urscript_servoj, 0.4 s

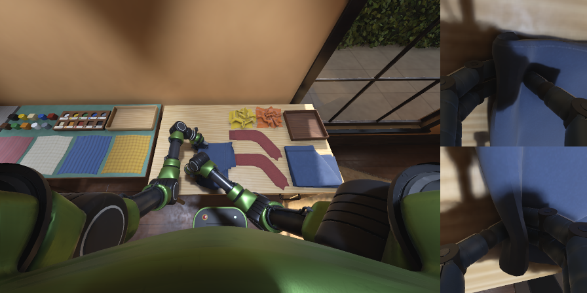R joints -49 6 86 19 -69 135, 364 127 822, 3 -17 -98, 0 -98 17, 4, tips 0 -9 140, 12 12 143, -12 12 144. L joints 1 15 71 48 -88 86, 551 126 821, 0 -14 -99, 0 -99 14, 21, tips 0 19 145, 12 -19 146, -12 -19 146. Torso joints 708. Base. Head 0 62. Camera 98 1 1694, 47 0 -88, 0 -100 0
servoj([-0.8548, 0.1008, 1.5048, 0.3385, -1.1972, 2.3531]) # right
rq_move(246) # right
set_thumb([0.000, -0.009, 0.140]) # right
set_index([0.012, 0.012, 0.143]) # right
set_middle([-0.012, 0.012, 0.144]) # right
servoj([0.0127, 0.2534, 1.2445, 0.8378, -1.5303, 1.5065]) # left
rq_move(212) # left
set_thumb([0.000, 0.019, 0.145]) # left
set_index([0.012, -0.019, 0.146]) # left
set_middle([-0.012, -0.019, 0.146]) # left
set_torso([0.708])
set_base([0.000, 0.000, 0.0000])
set_head([-0.0017, 1.0821])

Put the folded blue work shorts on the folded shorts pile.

servoj([-0.8485, 0.0936, 1.5106, 0.3421, -1.1978, 2.3459]) # right
rq_move(255) # right
set_thumb([0.000, 0.009, 0.131]) # right
set_index([0.012, -0.005, 0.137]) # right
set_middle([-0.012, -0.005, 0.136]) # right
servoj([0.0145, 0.2573, 1.2311, 0.8577, -1.5277, 1.4986]) # left
rq_move(255) # left
set_thumb([0.000, -0.008, 0.133]) # left
set_index([0.012, 0.003, 0.138]) # left
set_middle([-0.012, 0.002, 0.138]) # left
set_base([0.000, 0.000, -0.0003])
